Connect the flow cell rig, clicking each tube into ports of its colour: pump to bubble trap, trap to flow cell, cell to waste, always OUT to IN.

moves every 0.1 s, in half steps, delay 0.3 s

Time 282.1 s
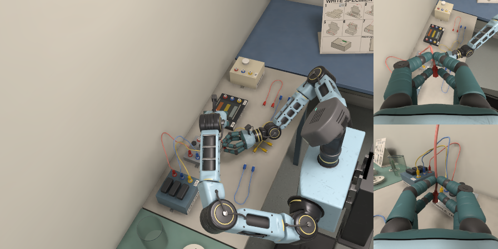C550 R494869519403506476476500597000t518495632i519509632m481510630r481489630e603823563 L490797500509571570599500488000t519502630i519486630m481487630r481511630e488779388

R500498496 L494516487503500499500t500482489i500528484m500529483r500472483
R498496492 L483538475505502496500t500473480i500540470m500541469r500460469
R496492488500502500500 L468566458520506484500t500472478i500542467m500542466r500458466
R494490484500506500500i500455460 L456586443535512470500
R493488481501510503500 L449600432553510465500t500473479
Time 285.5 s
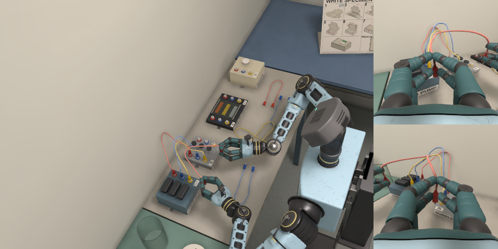C550 R491864510400500505505500600000t518496632i519508631m481510630r481489630e590830560 L471864471437500578578500563000t518500629i519488630m481489630r481510630e498840357

B500473500
B500464501
B499465501
L503498502 B499477500
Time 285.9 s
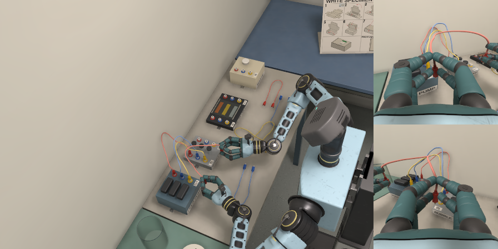C550 R492864512400500505505499600000t518496632i519508631m481510630r481489630e591830562 L472864473437499578578499563000t518500629i519488630m481489630r481510630e499840359

hold
hold
B500501500
B500499500
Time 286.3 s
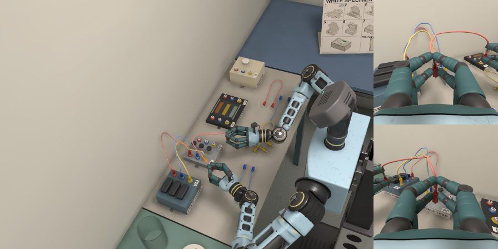C550 R499864527400499505505501600000t518496632i519508631m481510630r481489630e598830574 L480864488437500578578500563000t518500629i519488630m481489630r481510630e505840371

Rt500533475 B500497500
B500496500
B500496500
B500496500
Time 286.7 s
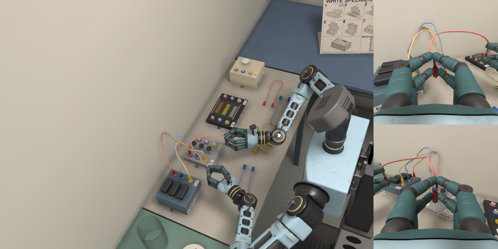C550 R498864524400500505505499600000t518496632i519508631m481510630r481489630e598830574 L478864485437500578578499563000t518500629i519488630m481489630r481510630e505840371

B500495500
B500495500
B500494500
B500493500
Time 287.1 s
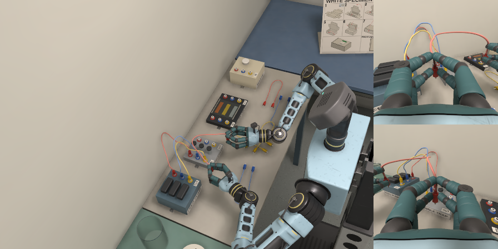C550 R499864526400500505505500600000t518496632i519508631m481510630r481489630e598830575 L479864487437500578578499563000t518500629i519488630m481489630r481510630e506840372

B500493500
B500493500
B500492500
B500492500
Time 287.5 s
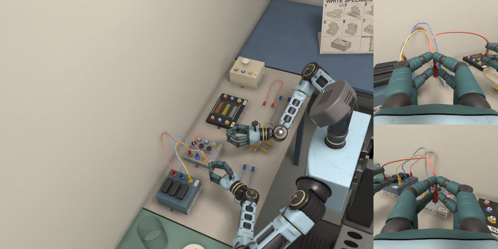C550 R500864529400500505505500600000t518496632i519508631m481510630r481489630e600830578 L480864490437500578578500563000t518500629i519488630m481489630r481510630e507840375

B500491500
B500491501
B500491501
B500490500
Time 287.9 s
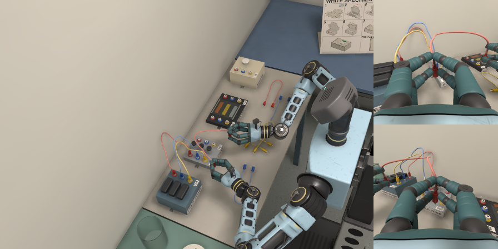C550 R502864532400500505505500600000t518496632i519508631m481510630r481489630e601830581 L482864493437500578578500563000t518501629i519488630m481489630r481510630e509840378

B500490500
B500490500
B500490500
B500489500
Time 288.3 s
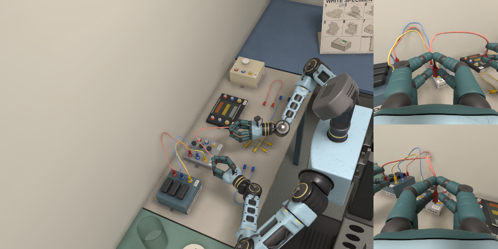C550 R503864535400500504504500600000t518496632i519508631m481510630r481489630e603830584 L484864496437500578578499563000t518501629i519488630m481489630r481510630e511840381

B500489500
B500489500
B500489500
B500489500
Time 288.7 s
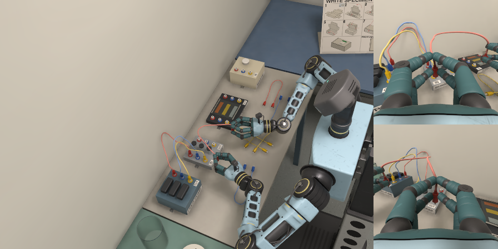C550 R505864539400500504504500600000t518496632i519508631m481510630r481489630e605830589 L485864500437500578578500563000t518501629i519488630m481489630r481510630e513840385

B499489500
B499490500
B500490500
B500489500
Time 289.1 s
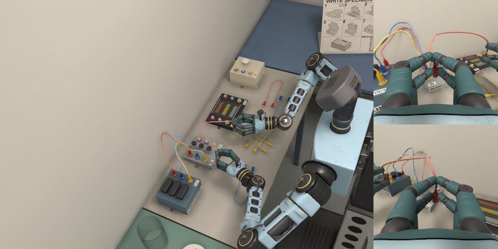C550 R508864544400500504504500600000t518496632i519508631m481510630r481489630e607830593 L488864505437500578578500563000t518501629i519488630m481489630r481510630e515840390

B500489500
B500490500
B500490500
B500490501
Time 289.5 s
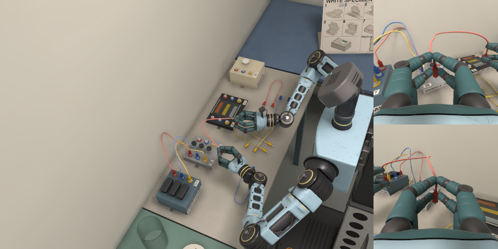C550 R510864547400500504504500600000t518496632i519508631m481510630r481489630e609830597 L490864508437500578578499563000t518501629i519488630m481489630r481510630e517840394

B500491501
B500491500
B500491500
B500492500
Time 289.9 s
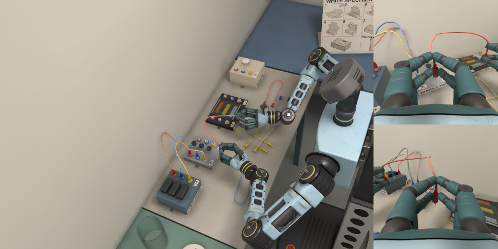C550 R512864552400500504504500600000t518496632i519508631m481510630r481489630e611830601 L492864513437500577577500563000t518501629i519488630m481489630r481510630e519840398

B500492500
B500492500
B500493500
B500494500
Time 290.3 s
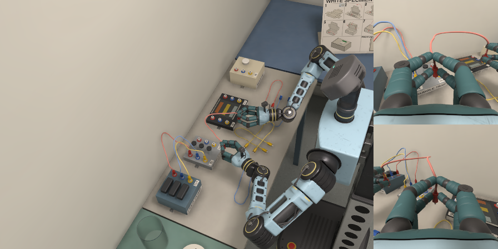C550 R513864555400500504504500600000t518496632i519508631m481510630r481489630e613830604 L494864516437500577577500563000t518500629i519488630m481489630r481510630e521840401

B500494500
B500494500
B500495500
B500496500
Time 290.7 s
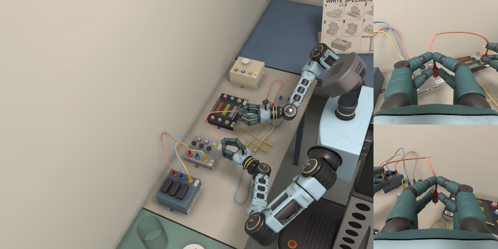C550 R515864558400500504504500600000t518496632i519508631m481510630r481489630e614830607 L495864519437500577577500563000t518500629i519488630m481489630r481510630e522840404

B500497500
B500497500
B500497500
hold
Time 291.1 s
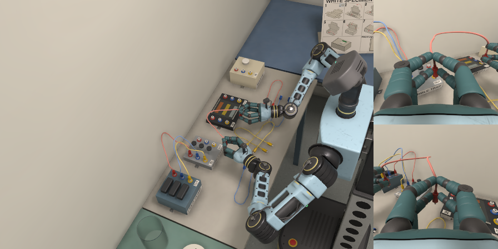C550 R516864560400500504504500600000t518496632i519508631m481510630r481489630e615830609 L496864521437500577577500563000t518500629i519488630m481489630r481510630e523840406

B500499500
hold
B500495500
B500487500
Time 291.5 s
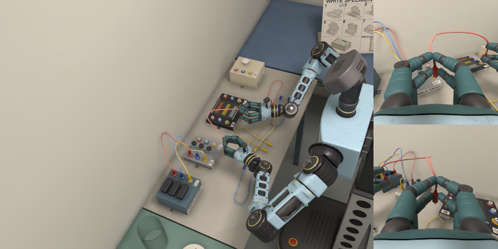C550 R516864561400500504504500600000t518496632i519508631m481510630r481489630e616830610 L497864522437500577577500563000t518500629i519488630m481489630r481510630e524840407

B499481501
B499485500
hold
hold
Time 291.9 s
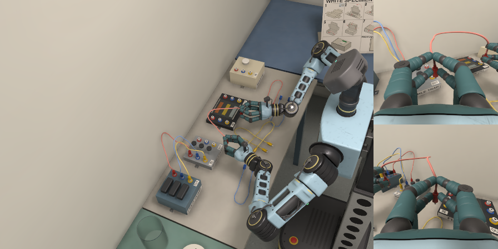C550 R517864563400500504504499600000t518496632i519508631m481510630r481489630e617830613 L498864524437500577577499563000t518500629i519488630m481489630r481510630e525839409

hold
hold
hold
hold
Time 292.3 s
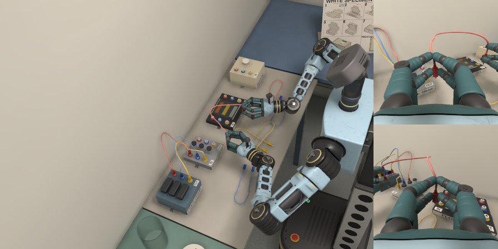C550 R520864567400500504504500600000t518496632i519508631m481510630r481489630e619830616 L500864528437500577577500563000t518500629i519488630m481489630r481510630e527839413

hold
hold
hold
R489500502 L497500519501494491500
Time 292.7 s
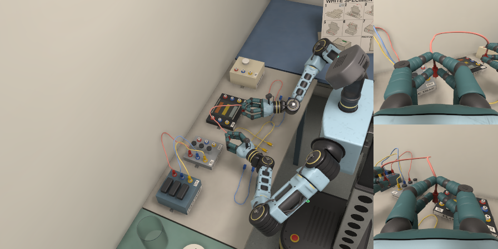C550 R519864566400500504504500600000t518496632i519508631m481510630r481489630e619830616 L500864527437500577577500563000t518500629i519488630m481489630r481510630e527840412

R473504509 L491502544502486482500
R452506517 L474506567500474469500
R434510522 L453512574499462464500e470528614
R421512528 L426520567500448467500e463512636
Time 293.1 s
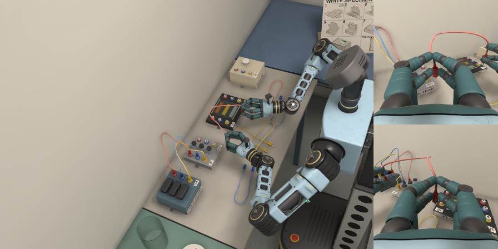C550 R518864566400500504504500600000t518496632i519508631m481510630r481489630e619830616 L499864529435501576576497565000t518500629i519488630m481489630r481510630e527840413

R412514530499498497500 L405524556501438477500e471504645
R413516532 L398528541504438500500e491512641
R418518536 L401528532506442520500
R428520535 L410528526504446527500
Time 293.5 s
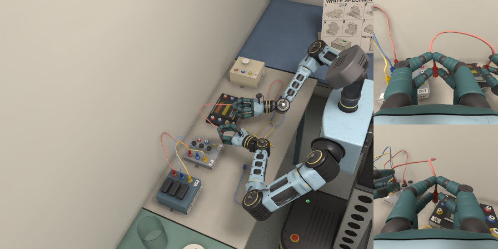C550 R506866570400499504504500600000t518496632i519508631m481510630r481489630e613831614 L489867540421514560558484580000t518500629i519488630m481489630r481510630e522845430

R438520534 L419526522499448523500
R448518529499500497500 L436526519490448512500
R459514524 L453526515482448503500
R472510518 L475522510478458500500
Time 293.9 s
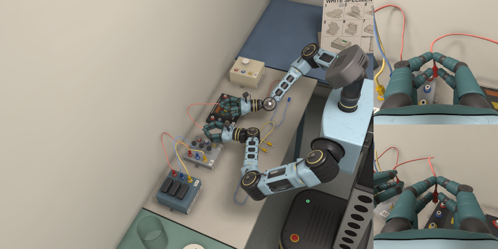C550 R492870576400501503503500600000t518496632i519508631m481510630r481489630e605832611 L472872546405505530529485594000t518500629i519488630m481489630r481510630e522847452

R482504510 L491518506480470502500
L499510502486484503500
hold
hold
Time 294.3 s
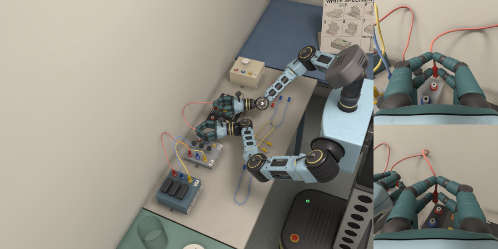C550 R486872581400502503503500600000t518496632i519508631m481510630r481489630e601833608 L464876548400502503503495600000t518500629i519488630m481489630r481510630e530849473

L502500497
hold
hold
hold
hold
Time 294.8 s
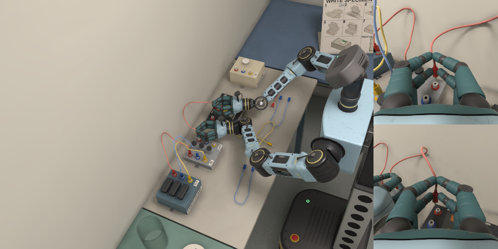C550 R485872581400502503503500600000t518496632i519508631m481510630r481489630e600833608 L464877548400501498498500600000t518500629i519488630m481489630r481510630e533848479

L500498496
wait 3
L500508496500498500500
L499516494
L498520496
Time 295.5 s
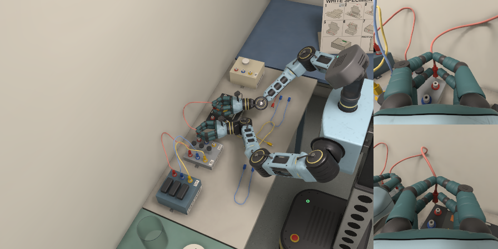C550 R485872581400502503503500600000t518496632i519508631m481510630r481489630e600833608 L464877548400501498498500600000t518500629i519488630m481489630r481510630e533849479

L498518496
L499514497
L502512497
L502510497
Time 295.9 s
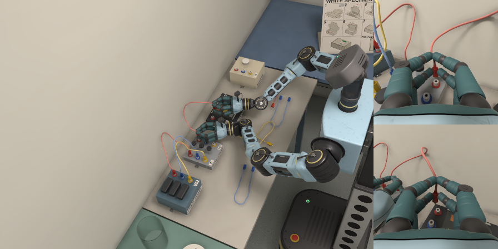C550 R485872581400502503503500600000t518496632i519508631m481510630r481489630e600833608 L463880548400501498498500600000t518500629i519488630m481489630r481510630e534849480

L502508497
L504506500498500499500
L509506501
L509508501
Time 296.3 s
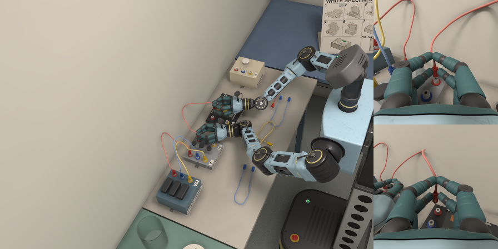C550 R485872581400502503503500600000t518496632i519508631m481510630r481489630e600833608 L463882548400501498498500600000t518500629i519488630m481489630r481510630e536849481

L506512502
L504518500
L504522500
L503528499
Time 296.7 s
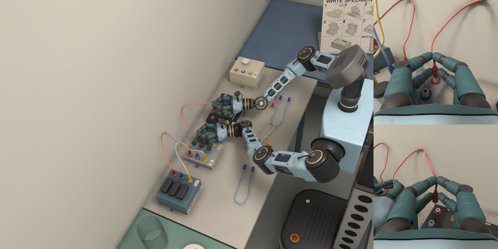C550 R485872581400502503503500600000t518496632i519508631m481510630r481489630e600833608 L464883548400501497497500600000t518500629i519488630m481489630r481510630e537849482

L503528499
L503528499
hold
hold
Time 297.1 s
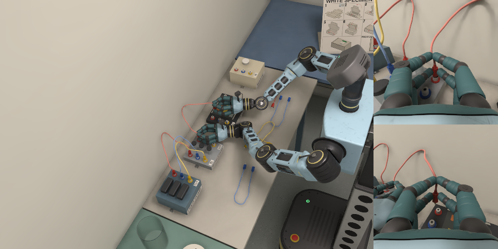C550 R485872581400502503503500600000t518496632i519508631m481510630r481489630e600833608 L464884548400500497497501600000t518500629i519488630m481489630r481510630e539849484

R497502498
hold
hold
hold
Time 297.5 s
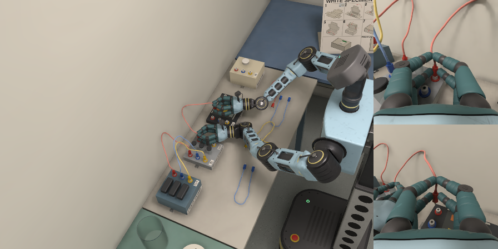C550 R485872581400502503503500600000t518496632i519508631m481510630r481489630e600833607 L464885548400500497497501600000t518500629i519488630m481488630r481510630e540849486

L502510497
L502502497
L502496497
L502494497
L502494497
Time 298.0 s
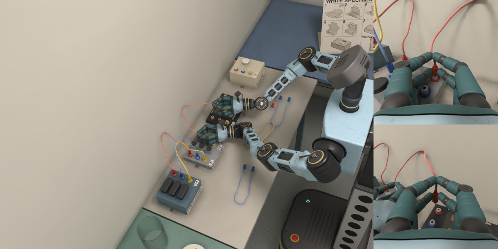C550 R485872580400502503503500600000t518496632i519508631m481510630r481489630e599834607 L464885548400500497497501600000t518500629i519488630m481488630r481510630e540849486

hold
hold
hold
hold
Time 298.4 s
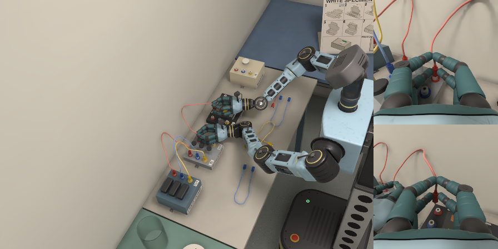C550 R484873581400502503503500600000t518496632i519508631m481510630r481489630e600833608 L464884548400502498498501600000t518500629i519488630m481488630r481510630e538850483

Lt500477482i500538472m500539470r500462470
Lt500491493i500524487m500525486r500477486
Lt500509500i500504498m500503498r500498498
Lt500516502i500495501m500495501r500507501
Lt500516502i500493502m500495501r500507501
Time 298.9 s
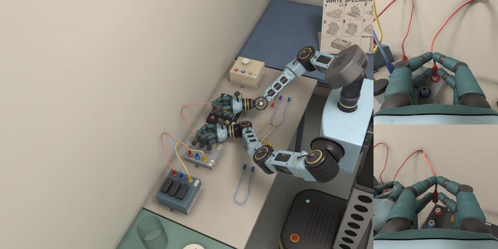C550 R484872581400502503503500600000t518496632i519508631m481510630r481489630e600833608 L464884548400502498498501600000t518500629i519488630m481488630r481510630e537850483

Lt500512502m500495501r500507501
Lt500503501m500498501r500503501
Lt500499500i500499500
L513496499m500501500r500499500
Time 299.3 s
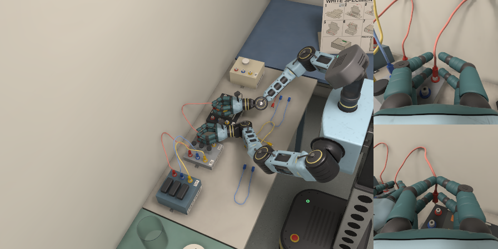C550 R485872581400502503503500600000t518496632i519508631m481510630r481489630e600833608 L464884548400502498498501600013t519515630i519486630m481485631r481515630e537850483

L534488498
R500500500502502501500 L552482497500506500500t500503500i500496500m500496499r500503500
R496502500502508501500 L559478493502516501500
R490506501502520504500 L556478486502528501500
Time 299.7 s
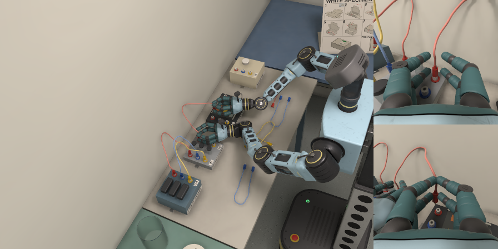C550 R485872581400502503503500600000t518496632i519508631m481510630r481489630e600833608 L464884548400502498498501600019t519518631i519483631m481483632r481518631e537850483

R484508499503538507500 L553478479502538501500
R481514500502554508500 L552476471500544500500
R483520496504564509500 L552474462500550500500
R490526496503556507500 L547470452500548500500
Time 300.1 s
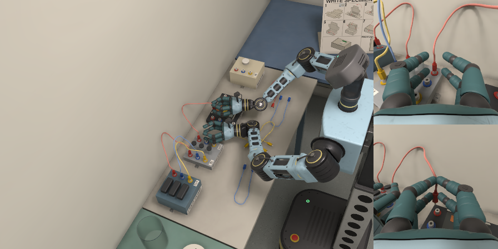C550 R484873581400501506506500600000t518496632i519508631m481510630r481489630e598834606 L472881548400502503503500600024t519520631i519480631m481480631r481520631e533852474

R498526496502538504500 L541468443499544502500
R502520497 L532470447501532503500
L522478462
L512486477
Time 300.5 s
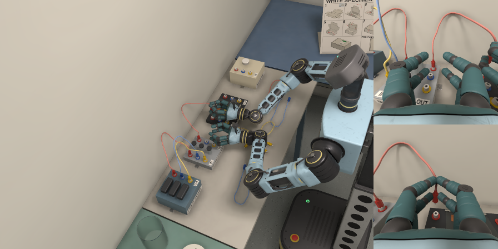C550 R481876582407496538538499593000t518496632i519508631m481510630r481489630e590842595 L482877543405503532532500595026t519521631i519479631m481479631r481521631e525851454

R502500501 L506494490500502500500
hold
hold
hold
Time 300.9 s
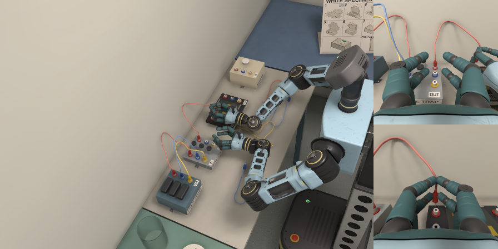C550 R481878582411495545545499589000t518496632i519508631m481510630r481489630e588845591 L486873536411502545545500589026t519521631i519479631m481479631r481521631e521847441

hold
hold
L502498501
R502498501
L502498501
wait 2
R504508500499500502500
R504516500
R504522500
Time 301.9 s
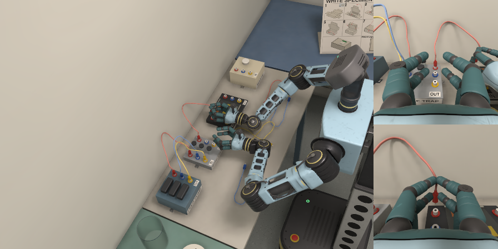C550 R481879582411495545545499589000t518496632i519508631m481510630r481489630e588845591 L486873536411502545545500589026t519521631i519479631m481479631r481521631e521847441

R504520500
R503516499
R503512499
R503510499
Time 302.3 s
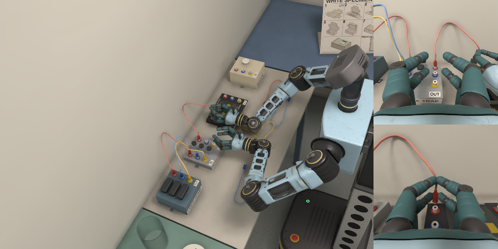C550 R481881582411495545545500589000t518496632i519508631m481510630r481489630e588846590 L486873536411502545545500589026t519521631i519479631m481479631r481521631e521847441

R503508499
R503506499498500496500
R504504498495500492500
R503504495495500490500
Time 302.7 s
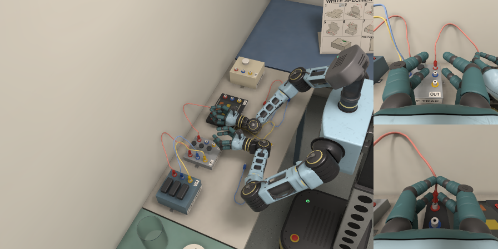C550 R481884582411494545545500589000t518496632i519508631m481510630r481489631e588847589 L486873536411502545545500589026t519521631i519479631m481479631r481521631e521847441

R503504495495500490500e496492507
R503508495
R505512496
R505518496498500496500
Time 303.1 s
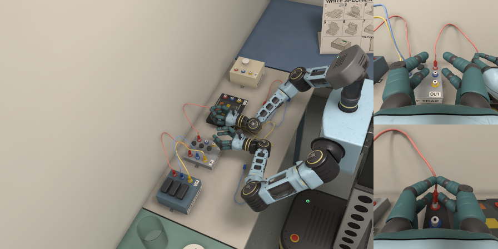C550 R481884582411498545545500589000t518496632i519508631m481510630r481489630e588847589 L486873536411502545545500589026t519521631i519479631m481479631r481521631e521847441

R505524496
R504528498
R504530498
R502524497
